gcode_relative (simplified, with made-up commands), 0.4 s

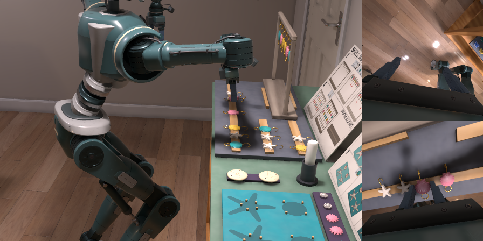R 424 -186 65, 14 -5 -99, -47 -88 -3, 38. L 362 431 131, 0 0 -100, 0 -100 0, 110. Base. Camera -469 -1621 722, 39 82 -41, 91 -42 2

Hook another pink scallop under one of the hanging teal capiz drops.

T1 G91 G1 X42.8 Y27.5 Z25.2 A-7.6 B-13.5 C0.9 S30.8
